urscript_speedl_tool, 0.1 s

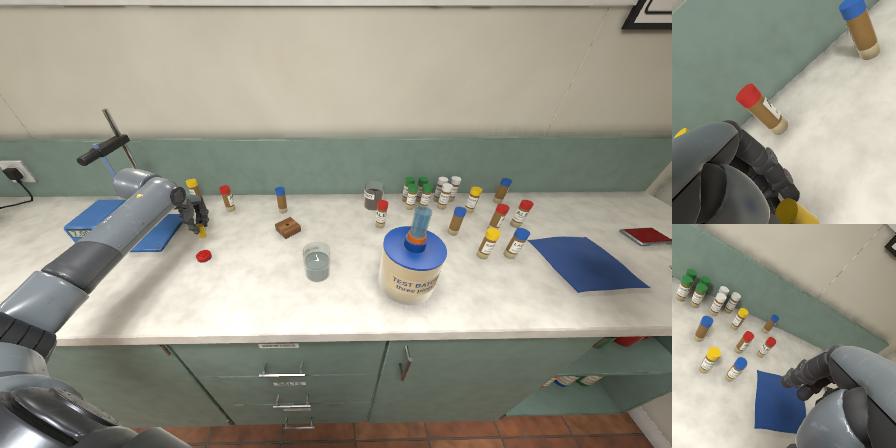R 461 167 240, 0 100 0, 36 0 93, 96, tips 17 -13 122, 29 106 123, 6 107 125, -18 107 121. L -410 484 598, 0 100 0, -8 0 -100, 15, tips 17 -28 123, 25 -61 125, 6 -57 125, -13 -41 60. Head 21 39. Camera 543, 0 62 78, 100 0 0

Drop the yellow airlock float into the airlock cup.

speedl(in_tool([0.000, 0.000, 0.000, 0.00, 0.00, 0.00]), a=5) # right
rq_move(0) # right
set_thumb([0.000, 0.000, 0.000]) # right
set_index([0.000, 0.000, 0.000]) # right
set_middle([0.000, 0.000, 0.000]) # right
set_ring([0.000, 0.000, 0.000]) # right
speedl(in_tool([0.083, 0.007, -0.187, 0.00, 0.00, 0.17]), a=5) # left
rq_move(255) # left
set_thumb([0.000, 0.000, 0.000]) # left
set_index([0.000, 0.000, 0.000]) # left
set_middle([0.000, 0.000, 0.000]) # left
set_ring([0.000, 0.000, 0.000]) # left
set_head([0.00, 0.00])
